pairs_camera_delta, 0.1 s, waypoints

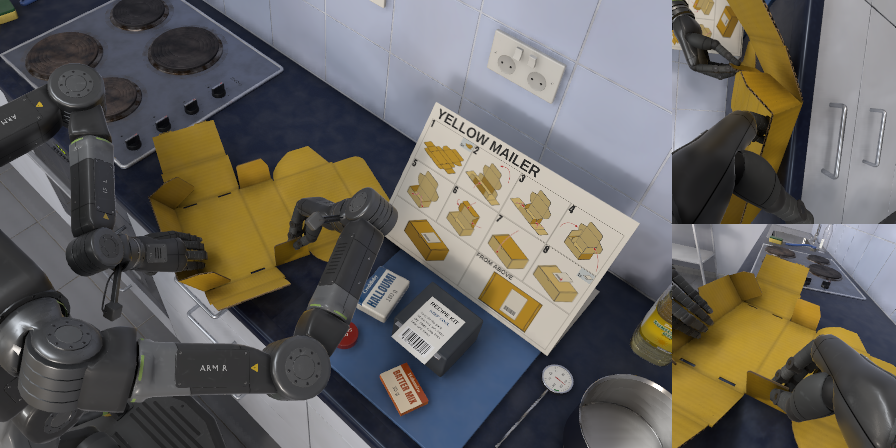R -78 33 1290, -41 66 63, -47 -75 47, 0, tips 17 38 124, 23 51 126, 4 50 124, -12 49 121, -28 49 110. L -329 81 1291, -15 14 98, -98 7 -16, 96, tips 15 12 123, 21 -106 124, 4 -106 125, -13 -107 122, -28 -105 102. Base. Camera 1108, 1 -61 -80

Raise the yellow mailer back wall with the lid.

R: position x=+10 y=-35 z=+27 rotation rx=+0.1 ry=-8.9 rz=-12.6 grip=+1 thumb thumb_x=+1 thumb_y=+26 thumb_z=-13 index index_x=-4 index_y=-19 index_z=-8 middle middle_x=+0 middle_y=-6 middle_z=-3 ring ring_x=+0 ring_y=-1 ring_z=-1 little little_x=+0 little_y=+0 little_z=+0 | L: position x=+22 y=-16 z=+12 rotation rx=+0.0 ry=-0.3 rz=-0.8 thumb thumb_x=+1 thumb_y=+0 thumb_z=+0 index index_x=-1 index_y=+0 index_z=+0 middle middle_x=+0 middle_y=-1 middle_z=+0 ring ring_x=+0 ring_y=+0 ring_z=+0 little little_x=+0 little_y=+0 little_z=+0
